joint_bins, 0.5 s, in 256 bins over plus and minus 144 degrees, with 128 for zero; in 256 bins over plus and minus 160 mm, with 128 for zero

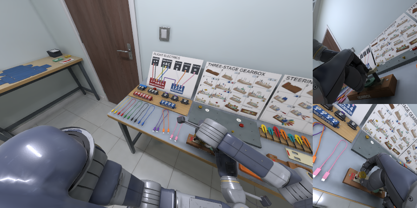R joints 22 63 -81 113 29 -104 80, 440 -41 80, 0 0 -100, 100 -10 0, 16, tips 11 31 124, 24 62 125, 6 62 125, -10 43 56, -22 42 51. L joints -73 31 -1 60 -94 -93 90, 432 -150 70, 80 27 -54, -50 -18 -84, 0, tips 21 -44 80, 17 -48 124, 6 -43 74, -10 -40 66, -22 -38 60. Torso joints 509. Base. Camera 105 33 573, 64 31 -70, 43 -90 0

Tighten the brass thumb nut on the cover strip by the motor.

133 128 127 130 131 136 118 50 119 111 133 129 137 130 128 136 131 128 128 128 128 128 128 128 128 128 128 128 128 128 0 128 128 128 128 129 128 128 128 128 128 128 128 128 128 128 128 128 128 128
